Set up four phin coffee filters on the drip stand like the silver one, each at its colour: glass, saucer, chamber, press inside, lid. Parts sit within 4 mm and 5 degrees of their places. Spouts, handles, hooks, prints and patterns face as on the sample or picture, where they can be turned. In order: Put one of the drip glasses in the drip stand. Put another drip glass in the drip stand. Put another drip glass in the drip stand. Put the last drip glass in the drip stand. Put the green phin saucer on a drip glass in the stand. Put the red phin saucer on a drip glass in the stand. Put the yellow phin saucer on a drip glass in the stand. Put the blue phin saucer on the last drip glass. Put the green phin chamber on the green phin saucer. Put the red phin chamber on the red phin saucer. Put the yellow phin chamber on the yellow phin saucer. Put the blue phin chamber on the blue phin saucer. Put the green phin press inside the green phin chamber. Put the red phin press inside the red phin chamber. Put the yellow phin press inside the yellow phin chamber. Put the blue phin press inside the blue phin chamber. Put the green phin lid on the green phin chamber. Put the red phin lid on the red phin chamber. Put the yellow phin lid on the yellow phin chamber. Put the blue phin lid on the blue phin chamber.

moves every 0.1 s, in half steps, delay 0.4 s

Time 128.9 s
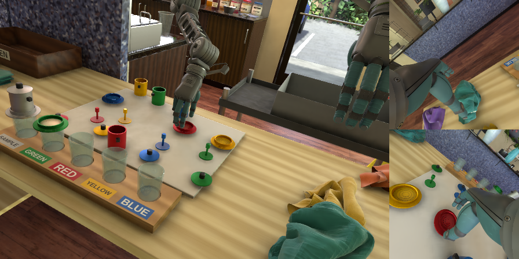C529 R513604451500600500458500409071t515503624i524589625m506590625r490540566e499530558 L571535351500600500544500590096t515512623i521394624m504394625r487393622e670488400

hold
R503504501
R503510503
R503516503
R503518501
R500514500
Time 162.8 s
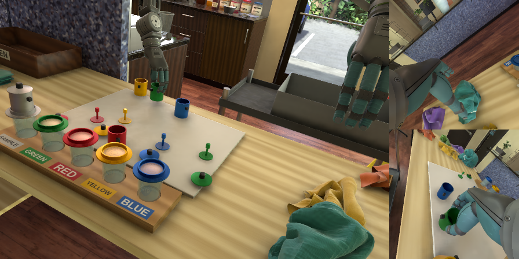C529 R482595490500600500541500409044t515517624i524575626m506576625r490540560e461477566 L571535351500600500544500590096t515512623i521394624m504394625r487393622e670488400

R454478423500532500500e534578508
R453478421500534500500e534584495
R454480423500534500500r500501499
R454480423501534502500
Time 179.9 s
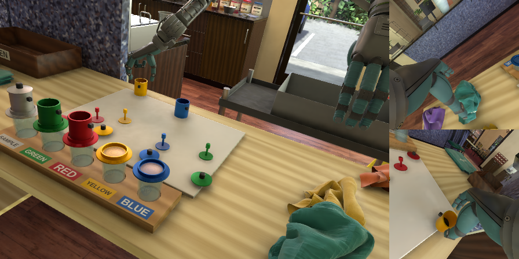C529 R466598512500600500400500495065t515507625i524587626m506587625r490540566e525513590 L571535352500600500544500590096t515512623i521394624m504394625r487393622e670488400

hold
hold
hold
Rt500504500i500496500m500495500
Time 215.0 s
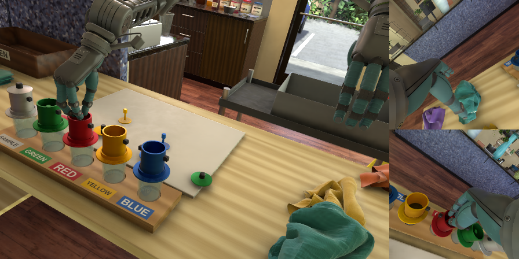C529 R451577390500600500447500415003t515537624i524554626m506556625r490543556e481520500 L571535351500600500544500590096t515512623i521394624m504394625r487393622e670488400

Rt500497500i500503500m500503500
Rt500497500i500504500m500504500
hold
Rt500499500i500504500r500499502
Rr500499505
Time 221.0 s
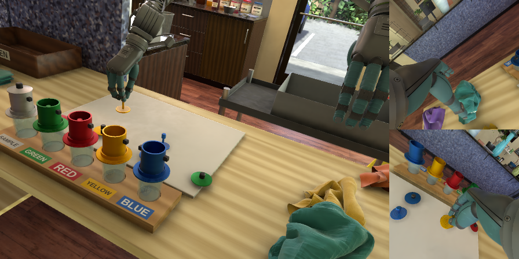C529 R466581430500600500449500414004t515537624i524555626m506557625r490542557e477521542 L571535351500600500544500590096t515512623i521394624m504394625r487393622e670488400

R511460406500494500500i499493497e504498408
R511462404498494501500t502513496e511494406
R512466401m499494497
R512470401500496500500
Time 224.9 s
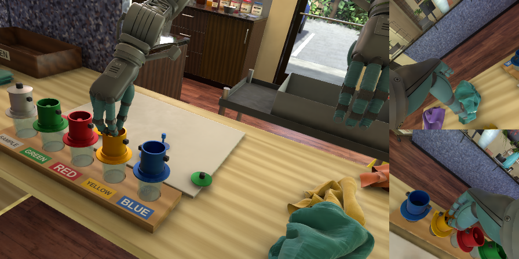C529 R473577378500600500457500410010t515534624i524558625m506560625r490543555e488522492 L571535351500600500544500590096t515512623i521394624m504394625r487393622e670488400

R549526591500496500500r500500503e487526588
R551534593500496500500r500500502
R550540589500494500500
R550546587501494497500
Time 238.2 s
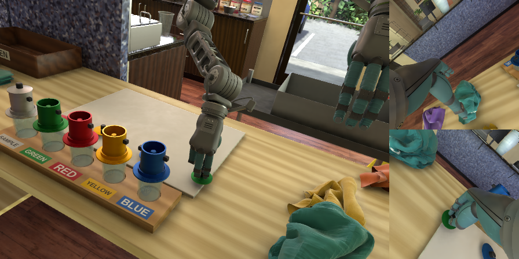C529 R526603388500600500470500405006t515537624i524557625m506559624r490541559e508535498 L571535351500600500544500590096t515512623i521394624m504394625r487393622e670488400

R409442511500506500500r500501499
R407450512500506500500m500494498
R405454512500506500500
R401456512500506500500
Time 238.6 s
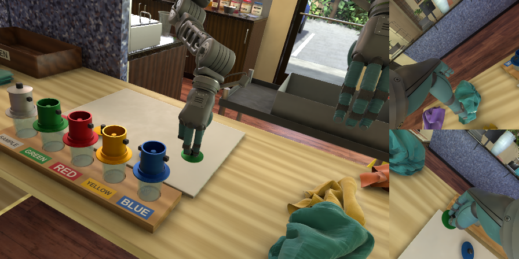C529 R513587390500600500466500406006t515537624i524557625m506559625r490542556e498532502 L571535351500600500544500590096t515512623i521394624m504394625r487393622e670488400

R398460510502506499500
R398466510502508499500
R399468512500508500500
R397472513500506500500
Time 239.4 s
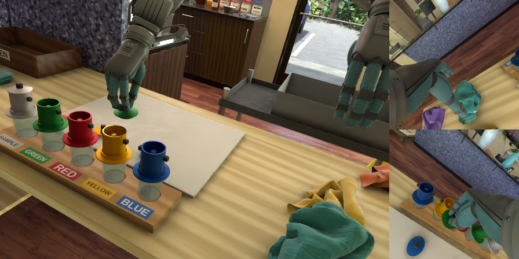C529 R471568395500600500457500410006t515537624i524557625m506559625r490543556e480522508 L571535351500600500544500590096t515512623i521394624m504394625r487393622e670488400

R395498513500506500500
R406512510
R429530509498504501500
R459534505
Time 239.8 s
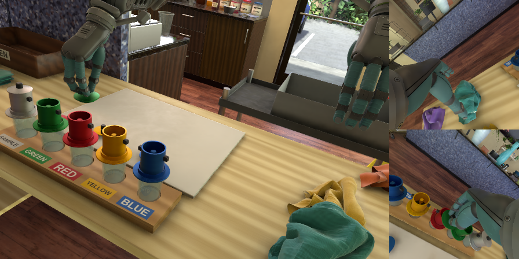C529 R448564397500600500453500412006t515537624i524557625m506559625r490543556e473516509 L571536351500600500544500590096t515512623i521394624m504394625r487393622e670488400

R484526503
R496514499
hold
hold
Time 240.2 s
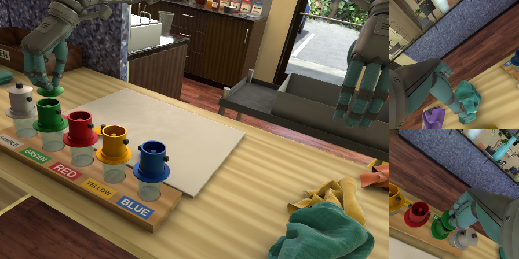C529 R430568400500600500450500413006t515537624i524557625m506559625r490543556e472514506 L571535351500600500544500590096t515512623i521394624m504394625r487393622e670488400

hold
Rm500493497
hold
hold
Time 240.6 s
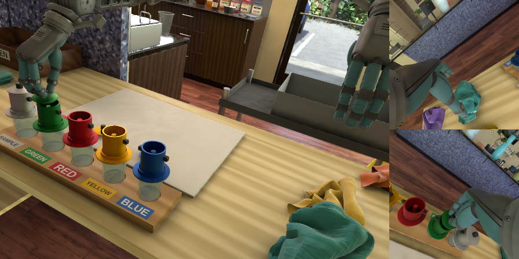C529 R429571400500600499450500413006t515537624i524557625m506559625r490543556e472514505 L571535351500600500544500590096t515512623i521394624m504394625r487393622e670488400

R503504501t501508498i499494499m499495498
R506510504
R506514504i499495498
R505514503m500496498
R503510501
hold
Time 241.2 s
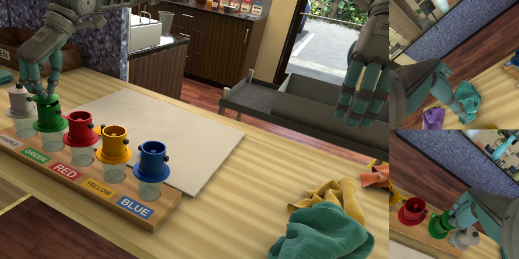C529 R429572400500600500450500413006t514536624i524556626m506558625r490543556e472515506 L571535351500600500544500590096t515512623i521394624m504394625r487393622e670488400

R500502500
hold
hold
hold
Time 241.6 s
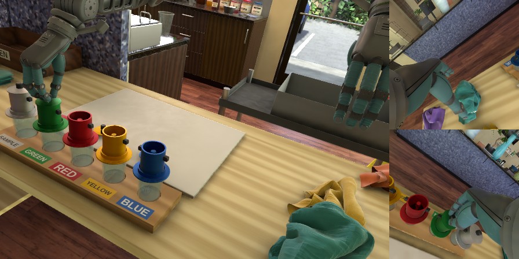C529 R430574400500600500450500413007t514536624i524556625m506558625r490543556e473515506 L571535351500600500544500590096t515512623i521394624m504394625r487393622e670488400

Rt501505499i500498499m500498499
Rt500499500i500499500m500499500
Rt500498500i500502500m500502500
Rt500496500i500504500m500504500
Rt500492500i500510500m500509500r500499502
Ri500509500m500508500r500499505
Rt500496500i500505500m500504500r500498507
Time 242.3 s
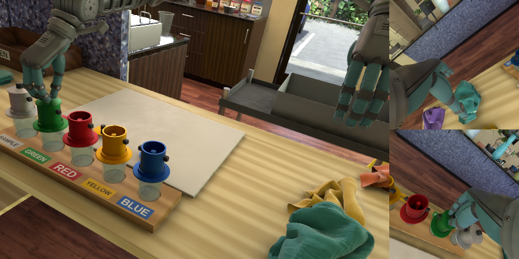C529 R430574400500600500450500413009t514534625i524557625m506559625r490543556e473515506 L571535351500600500544500590096t515512623i521394624m504394625r487393622e670488400

Rr500498506
R500492500t501500500r500499505
R500476500
R492468520
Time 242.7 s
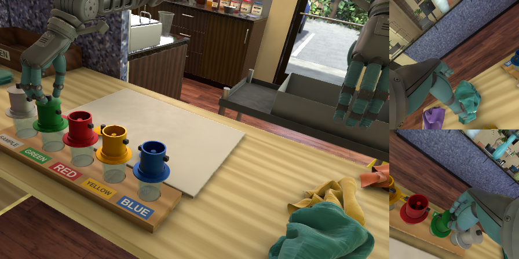C529 R430574400500600500450500413025t514527625i524567625m506567625r490541561e473515506 L571535351500600500544500590096t515512623i521394624m504394625r487393622e670488400

R480474553502502499500r500500501
R471492579502504499500
R468510588500506500500
R469528586500506500500
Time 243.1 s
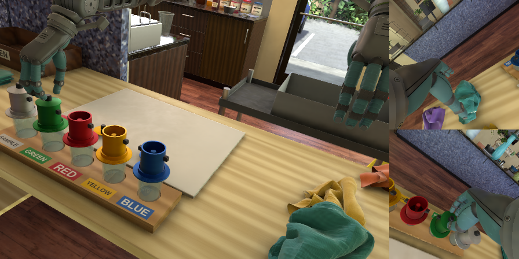C529 R429570402500600499450499413025t515527625i524566625m506567625r490540565e471514508 L571535351500600500544500590096t515512623i521394624m504394625r487393622e670488400

R470540581500506500500
R472552574500506500500
R476566567499506498500
R480576555500506500500
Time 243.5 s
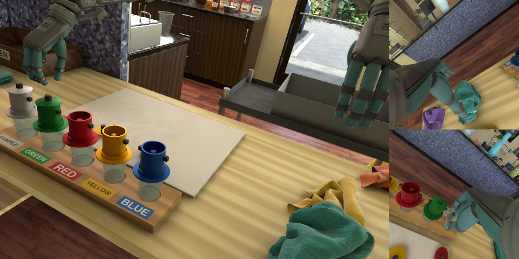C529 R423571420500600500447500415025t515527625i524566625m506567625r490540566e468514524 L571535352500600500544500590096t515512623i521394624m504394625r487393622e670488400

R486584540500506500500
R492584526500504500500
R496576514500504500500
R497556505
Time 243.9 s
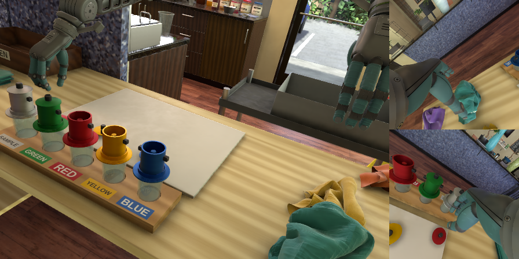C529 R417585434500600500443500418025t515527625i524566625m506567625r490540566e469515533 L571535352500600500544500590096t515512623i521394624m504394625r487393622e670488400

R498532501
R498512501
hold
hold
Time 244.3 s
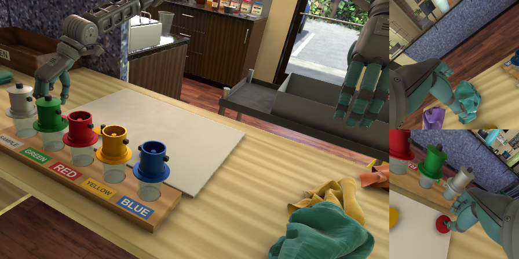C529 R416601438500600500441500419025t515527625i524566625m506567625r490540566e473519530 L571535351500600500544500590096t515512623i521394624m504394625r487393622e670488400

hold
R500500500
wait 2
R503504501
R505510503
R505518503
R503522501
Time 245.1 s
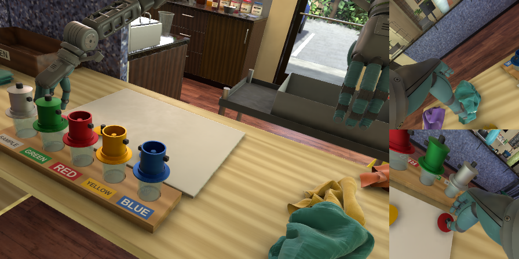C529 R416602438500600500441500419025t515527625i524566625m506567625r490540566e473520529 L571535351500600500544500590096t515512623i521394624m504394625r487393622e670488400

R500518500
R500512500
R500506500
hold
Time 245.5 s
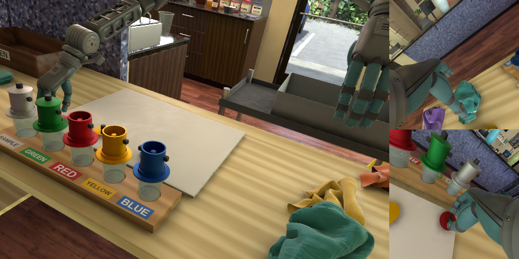C529 R416606438500600500441500419025t515527625i524566625m506567625r490540566e474521528 L571535351500600500544500590096t515512623i521394624m504394625r487393622e670488400

hold
R500500500t500506500i500495500m500496500
hold
Rt500506500i500495500m500496500
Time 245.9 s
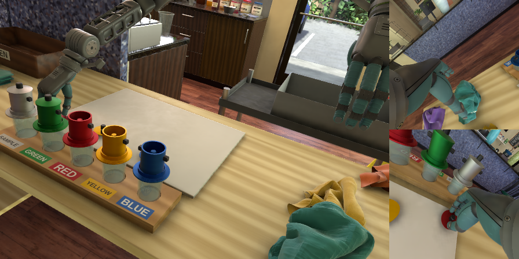C529 R416607438500600500441500419025t515527625i524566625m506567625r490540566e475521527 L571535351500600500544500590096t515512623i521394624m504394625r487393622e670488400

Rt500505500i500495500m500496500
Rt500505500i500495500m500496501
Rt500505500i500495500m500496501
Rt500501500m500495500
Rt500502499i499498499m500499499
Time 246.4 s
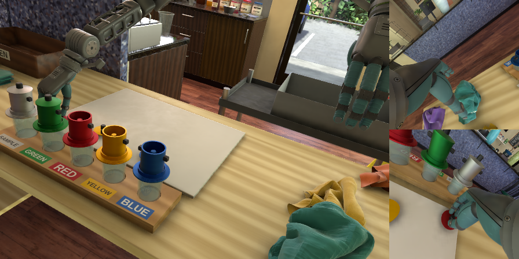C529 R417607438500600500441500419013t515534625i524560625m506562625r490540566e475521527 L571535351500600500544500590096t515512623i521394624m504394625r487393622e670488400

Rt500508497i499496498m500497498r500500499
Rt501515495i498495498m500496497r500500497
Rt502517494i498493498m500493497
Rr500500497
R500494500t502514495i499492497r500500497
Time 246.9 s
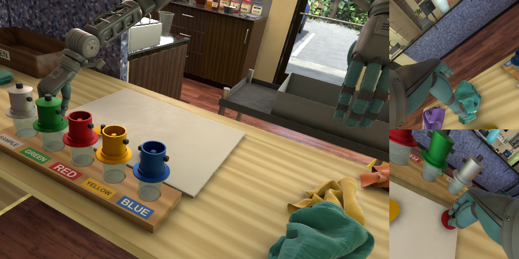C529 R416607438500600500441500419008t515535625i524557626m506559626r490540566e475521527 L571535351500600500544500590096t515512623i521394624m504394625r487393622e670488400

R500480500
R499462498r500500497
R504438492e481478525
R510418484500498500500r500501497
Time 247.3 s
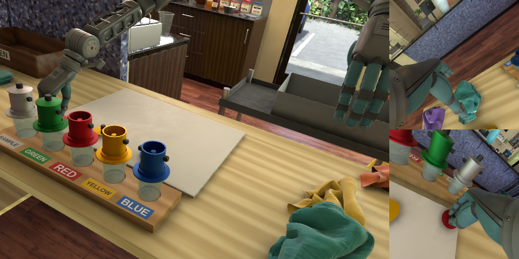C529 R417607438500600500441500419006t515537624i524557626m506559625r490540562e475521527 L571535351500600500544500590096t515512623i521394624m504394625r487393622e670488400

R518412473
R527416462502498499500
R534420449502496499500r500501499
R540426441
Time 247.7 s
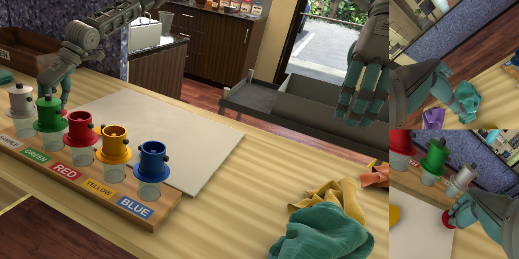C529 R417597437500600500441499419005t515537624i525557625m506559625r490540559e471517533 L571535351500600500544500590096t515512623i521394624m504394625r487393622e670488400

R545436437500498500500
R549444431499498498500r500501499
R550452427499496498500
R551458424500496500500
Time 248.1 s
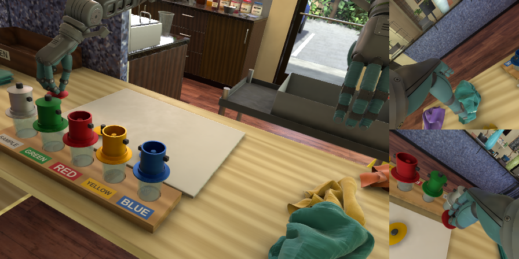C529 R423579428500600500443500418005t515537624i525557625m506559625r490542557e469515531 L571535351500600500544500590096t515512623i521394624m504394625r487393622e670488400

R554466421500496500500
R555476419
R555490419498498501500
R555506423
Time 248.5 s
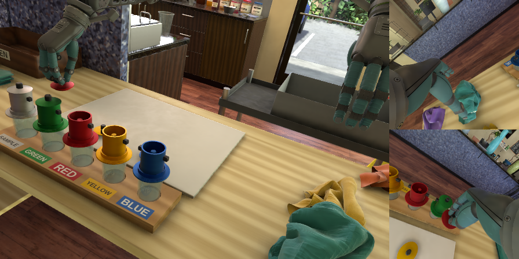C529 R434567413500600500445500417005t515537624i525557625m506559625r490543556e471516520 L571535351500600500544500590096t515512623i521394624m504394625r487393622e670488400

R542526442500498500500
R525540462
R511536484
R505522496
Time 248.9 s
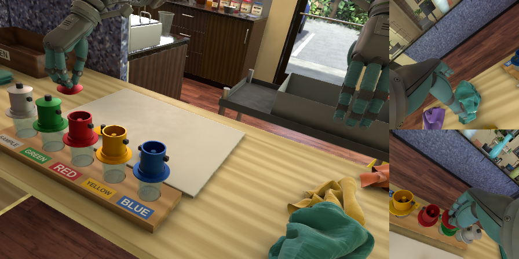C529 R446563396500600500446500416005t515537624i525557625m506559625r490543556e476518504 L571535351500600500544500590096t515512623i521394624m504394625r487393622e670488400

hold
R498502501
hold
hold
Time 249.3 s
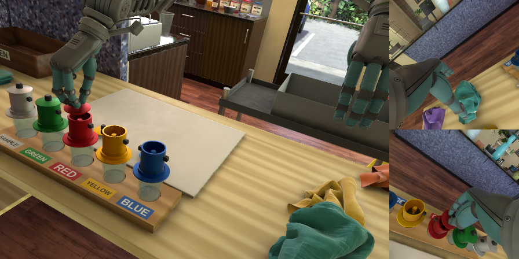C529 R451570389500600500447500415005t515537624i525557625m506559625r490543556e480519499 L571535351500600500544500590096t515512623i521394624m504394625r487393622e670488400

hold
R503506503
R504510505
R504514505
R503512503
R503510501
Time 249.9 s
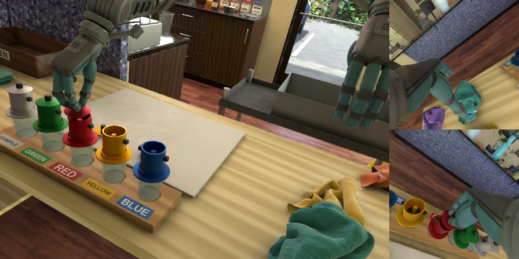C529 R451571389500600500447500415005t515537624i525557625m506559625r490543556e480519499 L571535351500600500544500590096t515512623i521394624m504394625r487393622e670488400

hold
R500502500
hold
hold
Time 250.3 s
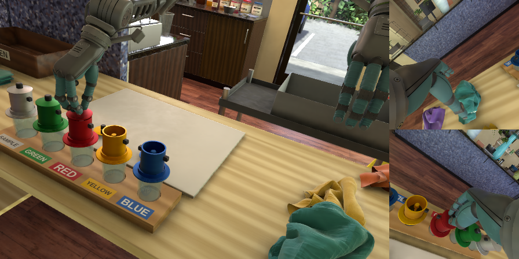C529 R452573390500600500447500415005t515537624i525557625m506559625r490543556e481520500 L571535351500600500544500590096t515512623i521394624m504394625r487393622e670488400

Rt501507498i499496499m500497499
Rt500501500i500500501m500499500
Rt500498500i500502500m500502500
Rt500496500i500504500m500504500
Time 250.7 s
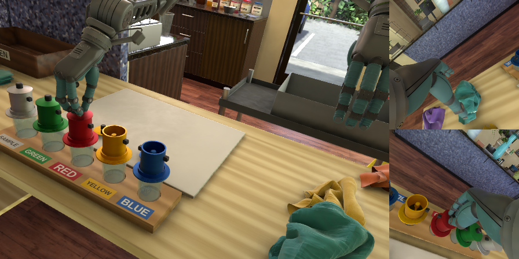C529 R452574390500600500447500415005t515537624i525557625m506559625r490543556e481520500 L571535351500600500544500590096t515512623i521394624m504394625r487393622e670488400

Rt500492499i500509499m500509499r500499502
Rt500492500i500510500m500509500r500499505
Ri499506500m500504500r500497506
Rt500498500i499501500r500498506
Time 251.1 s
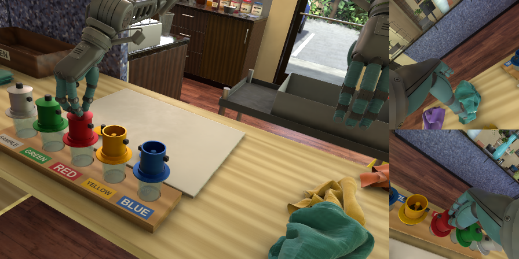C529 R452574390500600500447500415009t515535625i525558626m506560625r490543556e481520500 L571535351500600500544500590096t515512623i521394624m504394625r487393622e670488400

R500490500m500498500r500499505
R500474500
R499466515
R499466542r500500501e475498546
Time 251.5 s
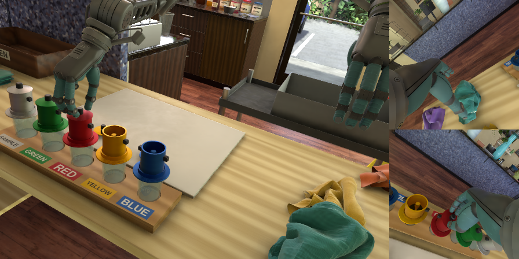C529 R452574390500600500447500415026t515527624i524568626m506568625r490540561e481520500 L571535351500600500544500590096t515512623i521394624m504394625r487393622e670488400

R501490567e474502569
R501522580
R503546579
R500558578
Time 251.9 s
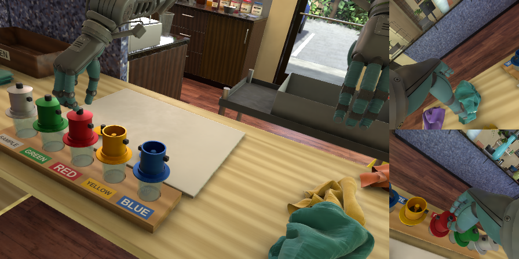C529 R452568392500600500447500415024t515527624i524567625m506567625r490540565e478519505 L571535351500600500544500590096t515512623i521394624m504394625r487393622e670488400

R499564574
R500568570
R500570565
R501572561
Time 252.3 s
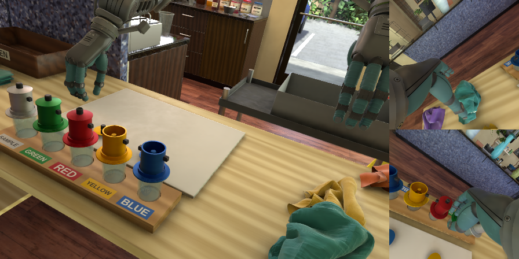C529 R452574409500600500447500415024t515527624i524567625m506567625r490540566e476521522 L571535351500600500544500590096t515512623i521394624m504394625r487393622e670488400

R502572550
R501568535
R500552519
R500532506
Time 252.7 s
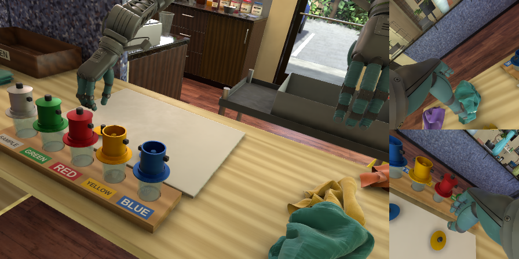C529 R452589424500600500447500415024t515527624i524567625m506567625r490540566e477523534 L571535351500600500544500590096t515512623i521394624m504394625r487393622e670488400

R500514500
hold
hold
hold
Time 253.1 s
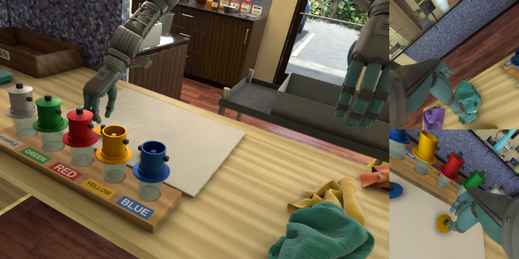C529 R452601430500600500447500415024t515527624i524567625m506567625r490540566e480525536 L571535351500600500544500590096t515512623i521394624m504394625r487393622e670488400

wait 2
R503504501
R503510503
R503518503
R503520501
R502516499
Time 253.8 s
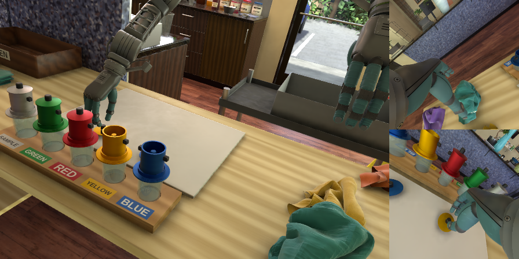C529 R452602430500600500447500415024t515527624i524567625m506567625r490540566e480525536 L571535351500600500544500590096t515512623i521394624m504394625r487393622e670488400

R499512498
hold
hold
hold
